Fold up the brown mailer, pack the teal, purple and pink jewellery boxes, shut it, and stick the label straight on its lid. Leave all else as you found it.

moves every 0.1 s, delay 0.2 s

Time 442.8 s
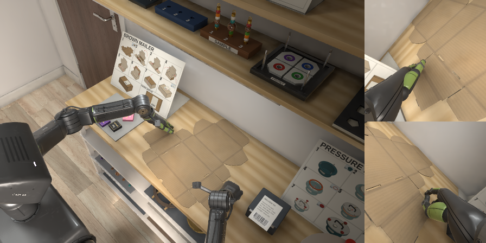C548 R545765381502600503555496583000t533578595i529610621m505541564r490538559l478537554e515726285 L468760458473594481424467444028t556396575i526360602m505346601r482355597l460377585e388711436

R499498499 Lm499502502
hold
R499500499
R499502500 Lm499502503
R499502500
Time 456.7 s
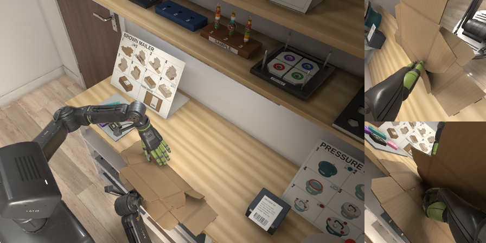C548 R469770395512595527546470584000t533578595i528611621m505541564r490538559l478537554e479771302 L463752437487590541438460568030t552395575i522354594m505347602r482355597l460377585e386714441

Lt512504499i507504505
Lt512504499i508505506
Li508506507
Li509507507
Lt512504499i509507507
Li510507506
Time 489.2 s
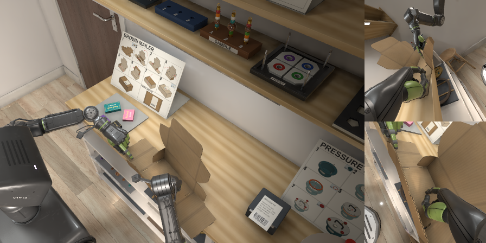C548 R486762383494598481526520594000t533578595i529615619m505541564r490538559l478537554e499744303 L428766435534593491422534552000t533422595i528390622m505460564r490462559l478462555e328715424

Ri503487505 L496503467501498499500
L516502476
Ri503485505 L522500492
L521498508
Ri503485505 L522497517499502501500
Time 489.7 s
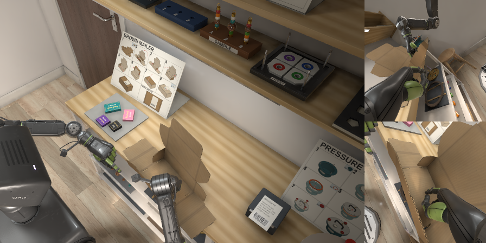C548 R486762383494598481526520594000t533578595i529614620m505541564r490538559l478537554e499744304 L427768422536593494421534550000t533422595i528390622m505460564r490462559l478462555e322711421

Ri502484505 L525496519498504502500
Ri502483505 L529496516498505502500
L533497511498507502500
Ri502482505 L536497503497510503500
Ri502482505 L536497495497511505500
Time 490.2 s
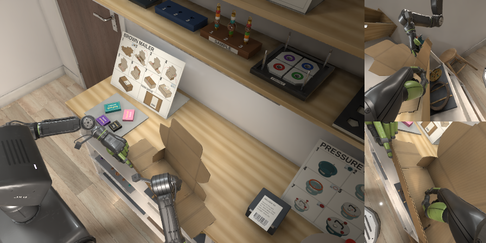C548 R486762383494598481526519595000t533578595i529613620m505541564r490538559l478537554e499744304 L439766430534594489423534554000t533422595i529391622m505460564r490462559l478462555e340723426

Ri502481505 L529497484498508505500i500498499
L520498476498504505500e521502504
Ri501481505 L511499474498501504500
L505500477498500502500i500497498
Ri499485504 L501501478498501502500
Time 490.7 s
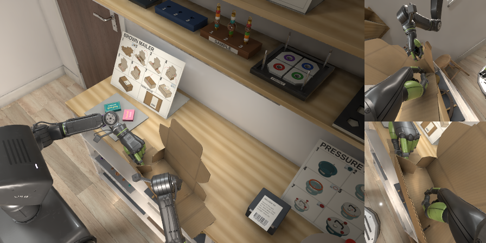C548 R486761383494598482526519595000t533578595i531608622m505541564r490538559l478537554e499744304 L453766424523595479429531563000t533422595i529391622m505460564r490462559l478462555e357727429

L499501482
L499500490
Ri499486504 Li501498500
L500499499
Li501500500
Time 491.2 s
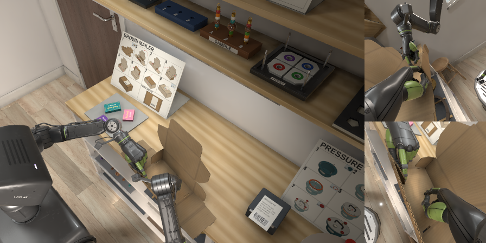C548 R486761383494598482526519595000t533578595i530608622m505541564r490538559l478537554e499744304 L454766415521595477429531563000t533422595i528389620m505460564r490462559l478462555e356728429

Li501501500
R498510494494499501500i499487503
L500499498i501501501
L500498497
Ri499487503
R499509494i499488503
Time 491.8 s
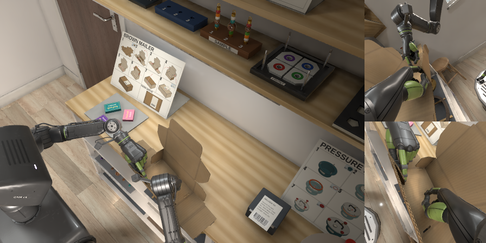C548 R486761383494598482526519595000t533578595i529609622m505541564r490538559l478537554e499744303 L454766415521595477429531563000t533422595i529390621m505460564r490462559l478462555e356728429

hold
hold
R499509495
hold
Ri498488504
hold
hold
Ri499489503
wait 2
L505498516501503499500i500500499
Ri499490503 L508497534502504498500
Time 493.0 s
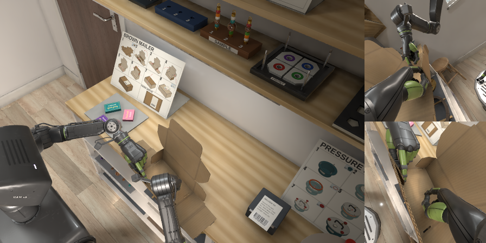C548 R486761383494598482525519595000t533578595i529609622m505541564r490538559l478537554e499744304 L454766415521595477429531563000t533422595i529390622m505460564r490462559l478462555e356728429

L500498539502502495500
L486500534502498494500
L473500522502493494500i500500501
L466496509502489495500
Ri499491503 L467487490503490500500e450479495
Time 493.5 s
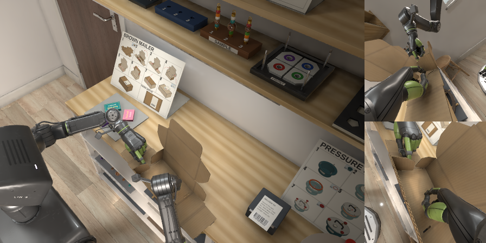C548 R486761383494598482525519595000t533578595i529609622m505541564r490538559l478537554e499744304 L448765432531593482430535562000t533422595i529390621m505460564r490462559l478462555e354727429

L471479474503491504500
L478482464502492506500
Ri500491503 L485489463501493505500
L500494474500496503500
L514496487
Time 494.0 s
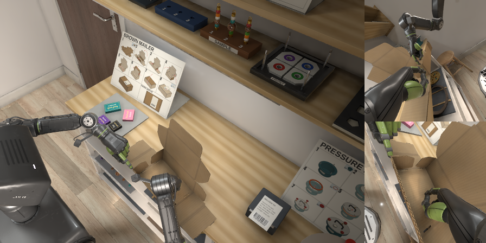C548 R486761383494598482525519595000t533578595i529610622m505541564r490538559l478537554e499744303 L435758418527596490419528551000t533422595i529390622m505460564r490462559l478462555e332714427

L520497500
L519498507
L512499506
Ri500491502 L502500502500499499500i499499499
L486503503499497496500
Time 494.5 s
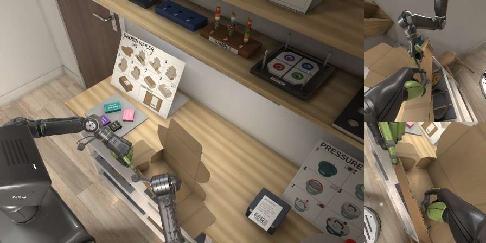C548 R486761383494598482525519595000t533578595i529609622m505541564r490538559l478537554e499744303 L442757418526596489419528551000t533422595i531392622m505460564r490462559l478462555e338718428

L472507505498495492500i497498499
L467510511497492489500
L470511518497490486500
L473511522498490485500i501500500
L475511522498489485500
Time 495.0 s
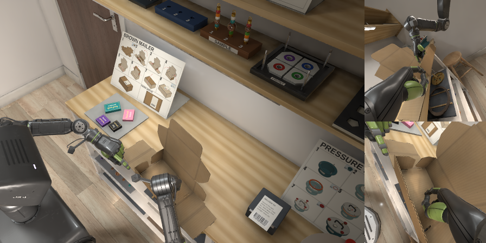C548 R486761383494598482525519595000t533578595i529610621m505541564r490538559l478537554e499744303 L429761424545589490420545539000t533422595i528390621m505460564r490462559l478462555e322711421

L479511519498489485500
L481512517498488485500e487538457
Ri500491503 L485512516498488486500e496548451
L487512513499489487500e504546452
L493507507499493492500e506528470
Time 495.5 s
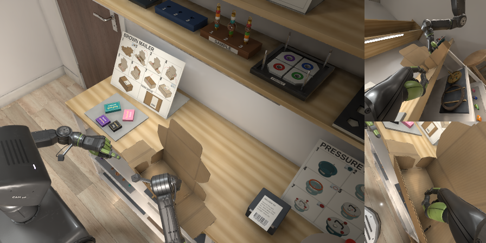C548 R486761383494598482525519595000t533578595i529610621m505541564r490538559l478537554e499744303 L419767435569572500429568521000t533422595i529390621m505460564r490462559l478462555e314725401

L498503502e503510489
Ri500490504
hold
hold
Ri500491503
Ri500492503 L502500500
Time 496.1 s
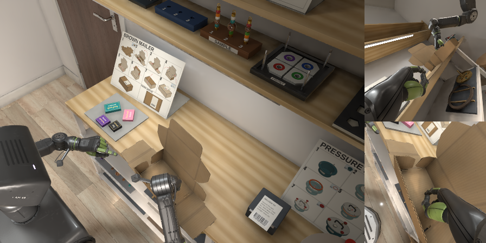C548 R486761383494598482525519595000t533578595i529610622m505541564r490538559l478537554e499744303 L418768436572569502432571518000t533422595i529390621m505460564r490462559l478462555e315732393

L503500501
Ri500492502
hold
hold
Ri500491503 Lt500502502i499501501
Lt499516516i496501501m500500501
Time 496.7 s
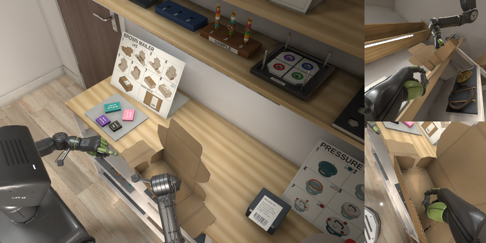C548 R486761383494598482525519595000t533578595i529610621m505541564r490538559l478537554e499744303 L418768436572569502432571518000t533422595i529390621m505460564r490462559l478462555e316732394

Lt494542529i491503502m501499505r500500502l500500501
Ri500490503 Lt489568528i491504502m501499506r500499505l501499503
Lt487566515i492504502m501498508
Lt488550501i494502501m500497506l501500502
Lt492528495l500500502
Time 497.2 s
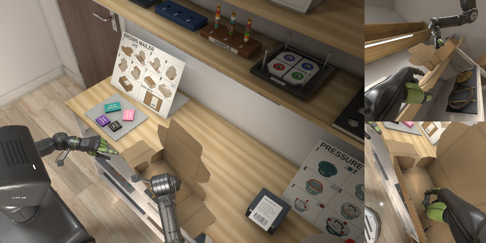C548 R486761383494598482526519595000t533578595i529610622m505541564r490538559l478537554e499744303 L418768436572569502432571518052t521493627i518393624m506458572r490461563l479462557e316732394

Ri500491502 Lr500499501
Lr500499501
Lt505499501i500497499m500500501
Ri500490503 Lt534476502i503488495m499501515r500501505l501500501
Ri500489503 Lt557446489i507472484m498471545r499492534l500500514
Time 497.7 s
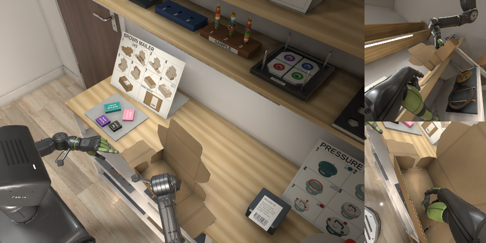C548 R486761383494598482525519595000t533578595i529610621m505541564r490538559l478537554e499744303 L418768436572569502432571518071t516512623i515394624m506456574r490461565l478462559e315732394

Lt552419469i509468477m498418543r494451555l493477541
Lt514412454i508477481m499398513r493405533l482436538
Ri499490504 Lt487436462i505489489m500424486r493404497l478418509
Lr496442476l485443489
Lt490491496i501499499m500494495
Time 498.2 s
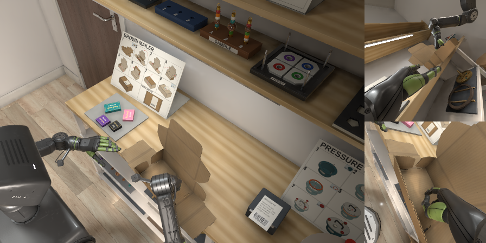C548 R486761383494598482525519595000t533578595i529610621m505541564r490538559l478537554e499744303 L418768436572569502432571518034t571410582i525362603m504359613r483375614l462404603e315732394

L501499500t497504507i502502502m500525514r501505504l500499499
Ri500489503 Lt491511513i503513510m501580512r503554523l503519511
Lt481516515i503518513m501603472r507597499l513562508
Lt475517511i502520512m501576445r507591456l519577475
Lt481509504i500514507m500529450r501550442l514556455
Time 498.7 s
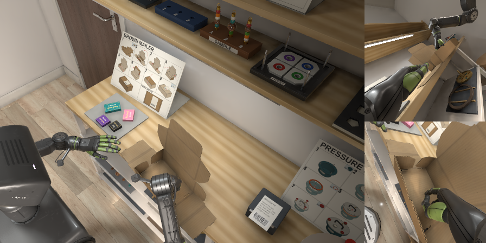C548 R486761383494598482525519595000t533578595i529610621m505541564r490538559l478537554e499744303 L418768436572569502432571518000t547413592i529380617m505450604r491436613l467426604e315732394

Lt491505501i500507502r500511463l508518458
Ri500490503 Lt498503500i500501499m500500493r501499488l503500482
Lt500501499i501498498m500499495r500499494
L504497501500499504500t500501500i501497498r501500498l501499498
L510492504500497511500t500501500i501496498m500499497r500500498l500500498
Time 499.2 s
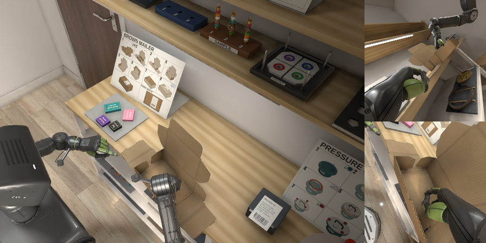C548 R486761383494598482525519595000t533578595i529610621m505541564r490538559l478537554e499744303 L418768436572569502432571518000t534421594i528394624m505461567r490462561l478463556e315732394

L515489506499496516500t499501500r500500498
L518487506499496517500
L518488505499496516500r500500499
L515491505499496513500
L514493505499496511500e513469530
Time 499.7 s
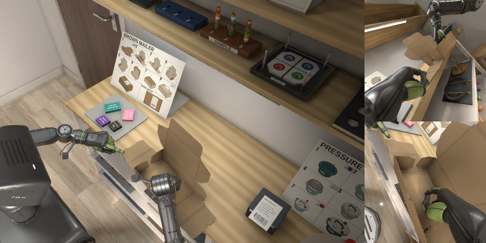C548 R486761383494598482526519595000t533578595i529610621m505541564r490538559l478537554e499744303 L425764439549587505413549511000t533422594i529394624m505460564r490463558l478463554e315713413

L515493505498495510500e515480523
L516494506497493509500e516489518
L518495506497493509500
L521495507497492510500
L525495510496490512500
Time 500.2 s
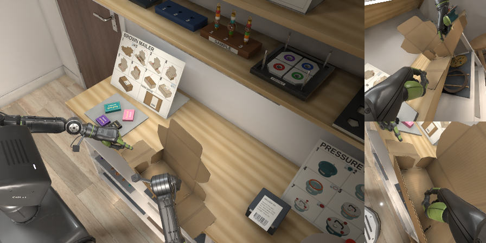C548 R486761383494598482525519595000t533578595i529610621m505541564r490538559l478537554e499744303 L433761443532594505405532499000t533422594i529394624m505460564r490463559l478463554e323704425

L528494512496488513500
L530493513496488513500
L530496512496488512500
Ri499491503 L529502509497487511500
L522509505498488509500
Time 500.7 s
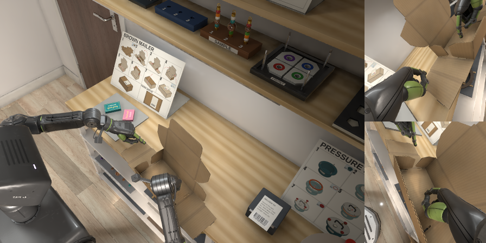C548 R486761383494598482525519595000t533578595i529609621m505541564r490538559l478537554e499744303 L447759449509600501403510477000t533422594i529394624m505460564r490463558l478463554e342717431

L510515500
L500515496
L493508493
L490502491i500497498
L489502490i500498498
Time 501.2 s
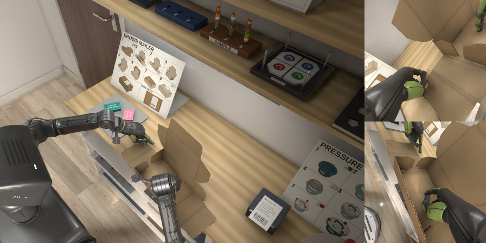C548 R486761383494598482525519595000t533578595i529609622m505541564r490538559l478537554e499744303 L450765449504600501405504469000t533422594i528392623m505460564r490463559l478463554e350722431

L489501490i501498497
L489501490i501498497
Ri500492503 L491501491i501501498
L495500495i501504499
L499498500500503500500i501505500
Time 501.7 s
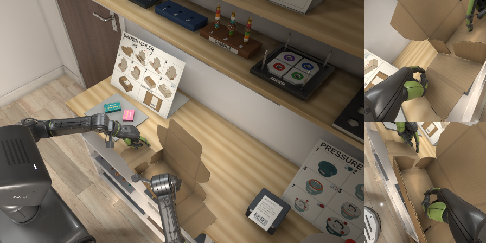C548 R486761383494598482525519595000t533578595i529609622m505541564r490538559l478537554e499744303 L444765444504600501405504469000t533422594i529386619m505460564r490463559l478463554e344721429

L502494506501508498500i501504501
Ri499493502 L504489511501512497500i500502502
Ri499494502 L504487513501514496500i500499502
L504489511501512496500i499500502
L503494505
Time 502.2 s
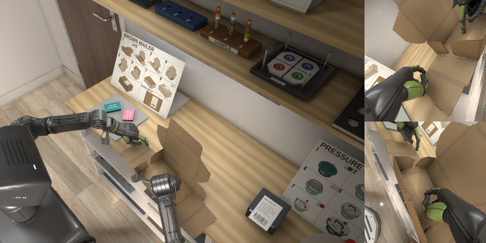C548 R486761383494598482525519595000t533578595i529609622m505541564r490538559l478537554e499744303 L445761448508600501402508484000t533422594i529390620m505460564r490463558l478463554e344718431

Ri500494501
hold
Ri500494501
hold
hold
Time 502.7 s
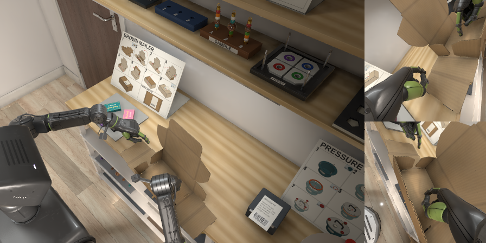C548 R486761383494598482525519595000t533578595i529609621m505541564r490538559l478537554e499744303 L446760450510599501401510489000t533422594i529390622m505460564r490463558l478463554e344717431

Ri499494503 L500500499
hold
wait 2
L507505502499496502500
L513512504499492503500
Ri500494502 L510516503500494503500
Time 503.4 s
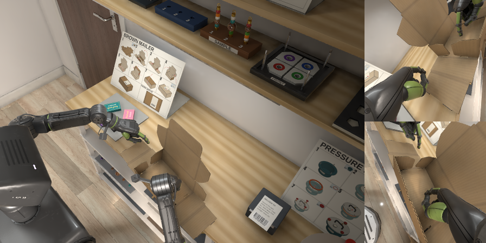C548 R485761383494598482525519595000t533578595i528609622m505541564r490538559l478537554e499744303 L447762450509600501401509485000t533422594i529390622m505460564r490463558l478463554e345718431

L503516500
Ri500495502 L496510496
L491506492
L490504490
Ri500495501 L489503489
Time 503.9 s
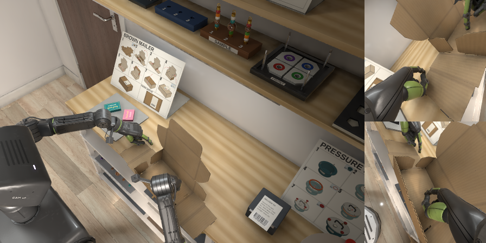C548 R485761383494598482525519595000t533578595i529609622m505541564r490538559l478537554e499744303 L447766449508600502402508481000t533422594i528385620m505460564r490463558l478463554e346721430

L488503489i502506502
L489503490
L493502493
Ri498496501 Li503508503
Ri498498501 L498502497i503509503
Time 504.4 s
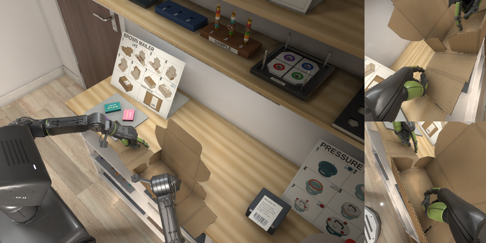C548 R485761383494598482525519595000t533578595i530607622m505541564r490538559l478537554e499744303 L443767445508600502402508481000t533422594i528384619m505460564r490463558l478463554e341719429

Ri498499501 Li503510504
Li503510504
Li503511504
Ri498499501 L500501499500502501500i503512504
Ri498500500 L504494504500506499500i502513505
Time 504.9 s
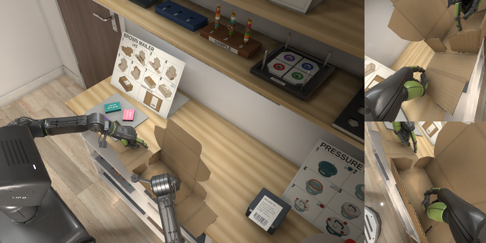C548 R485761383494598482525519595000t533578595i529607622m505541564r490538559l478537554e499744303 L442766445508600502402508481000t533422594i529386619m505460564r490463559l478463554e341719429

Ri498501500 L508487509500510498500i502513505
L511487511500514497500i501511504
Ri498501500 L513493510499516495500i499499500
Ri498501500 L515498509499517495500i498493497
Ri498502500 L516499509499518495500i498492497
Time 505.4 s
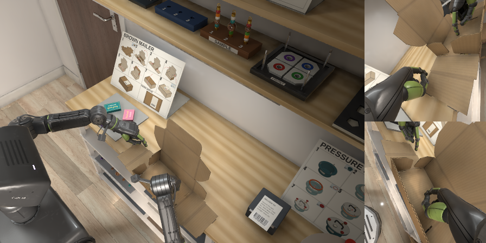C548 R485761382494598482524519595000t533578595i529608622m505541564r490538559l478537554e499744303 L447762450514599498401514502000t533422594i530398624m505460564r490463558l478463554e345718431

L516499508499518494500i499494498
L516499508499518494500
L517499508499518494500
Ri498503499 L519499506499517495500
L521500502499517495500
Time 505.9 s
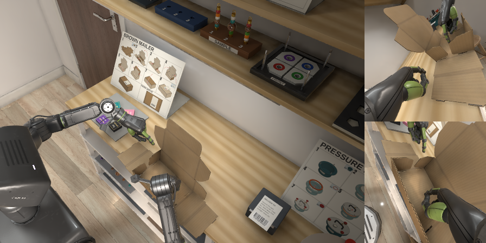C548 R485761382494598482524519595000t533578595i529608623m505541564r490538559l478537554e499744303 L455762454522597491408524531000t533422594i529390621m505460564r490463558l478463554e359722433

L524500498498517495500
L526500494497517495500
Ri499504498 L526500491497517495500
L524499485497515496500
L519497481498512497500
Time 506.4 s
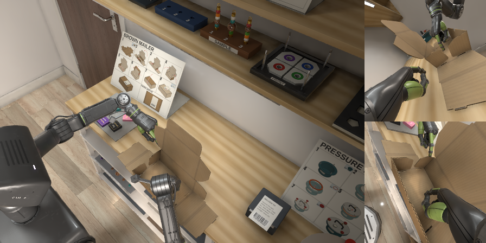C548 R485761382494598482524519595000t533578595i529608622m505541564r490538559l478537554e499744303 L468761452527594479426535557000t533422594i529390621m505460564r490463558l478463554e382722433

Ri498505498 L507497481499507499500
L496498484500502500500
L489498486e477506502
Ri498505498 L489498487
L493499491
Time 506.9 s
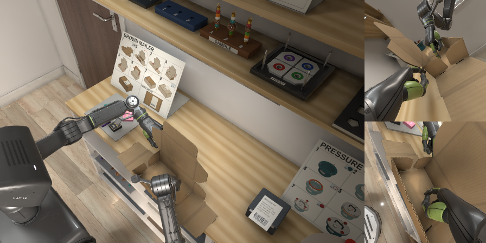C548 R485761382494598482524519595000t533578595i529609622m505541564r490538559l478537554e499744303 L470760443527593474434537565000t533422594i529390622m505460564r490463558l478463554e383724432

hold
Li503499499
hold
Li504499499
L500499500i505498499
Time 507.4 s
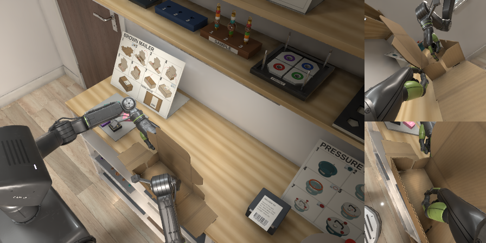C548 R485761382494598482524519595000t533578595i529608621m505541564r490538559l478537554e499744303 L469760441527593474433538564000t533422594i525391622m505460564r490463558l478463554e380724432

L501500511502498501500
L499501522503494502500i506498499
Ri498505499 L483502521503489500500
L465502512502485497500i499500500
Ri497506498 L454502503501484494500i498501501
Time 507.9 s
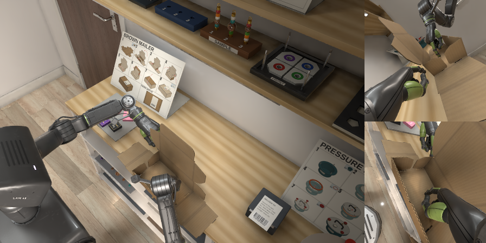C548 R485761382494598482524519595000t533578595i529609622m505541564r490538559l478537554e499744303 L464761448529594480425535556000t533422594i531389621m505460564r490463559l478463554e376724433

L452503496501484492500
L452505488500485490500e424498479
Ri498506498 L454505483500487489500e429491475
Ri499506498 L460505483500489490500e441486475
Ri499506498 L465505485499489491500e452487475
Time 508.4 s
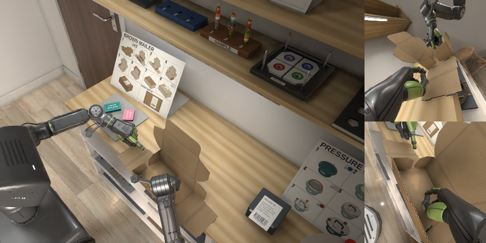C548 R485761382494598481524520595000t533578595i528610621m505541564r490538559l478537554e499744303 L438762443548587492419548535000t533422594i529390622m505460564r490463558l478463554e336724423

L468507485499490490500e459494470
L470509484499491489500
L470510485499490489500
Ri499506498 L469511484499490488500
Ri500506498 L469512483499490488500
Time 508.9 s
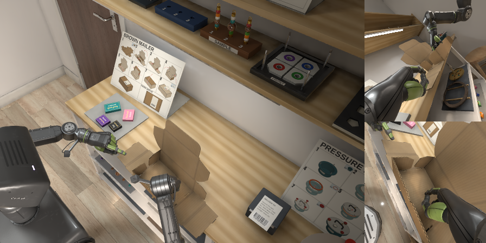C548 R485761382494598481524520595000t533578595i528610621m505541564r490538559l478537554e499744303 L421765434565576502425563520000t533422594i529390622m505460564r490463558l478463554e315723405

Ri500505497 L479509489500492492500
Ri500503498 L492505497
Ri500503498
Ri499504498 L502501502
hold
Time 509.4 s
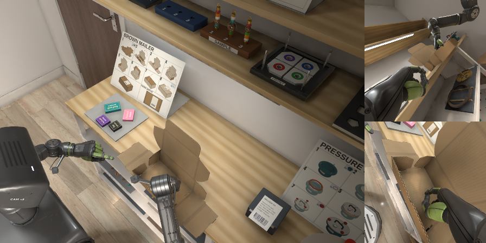C548 R485761382494598481524520595000t533578595i529611621m505541564r490538559l478537554e499744303 L414768430572569508430570514000t533422594i529390622m505460564r490463558l478463554e310730387

Ri499505498
Ri499504499 L502500501
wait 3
Lt500501502i499500500
Lt499514515i496501501m501500502
Ri500503499 Lt495539529i492502502m501499505r500500502l500500501
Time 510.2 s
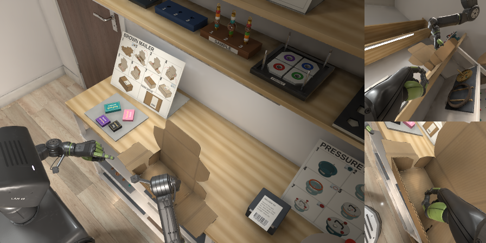C548 R485761382494598481524520595000t533578595i529611621m505541564r490538559l478537554e499744303 L414768431572569507430570514000t533422594i529390622m505460564r490463558l478463554e310730387

Lt490565529i492504502m501499506r500499503l501499503
Lt486572515i492504502m500498507r500498506
Lt488550502i494503500m500497506l501499504
Lt492529496i496501500l500499503
Lt496513497i498500500l500500501
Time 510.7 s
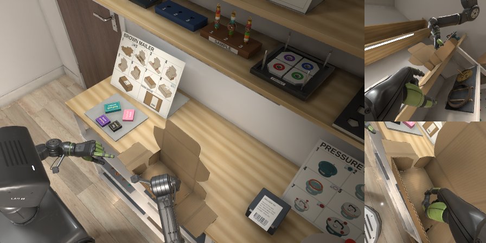C548 R485761382494598481525520595000t533578595i529610621m505541564r490538559l478537554e499744303 L414768431572569507430570514062t518503626i516395624m506457573r490461564l479462558e310730387

Ri499503499 Lr500499501l500499501
Lr500499501
Ri499502499
L502505500500500498500
L503519497500500495500
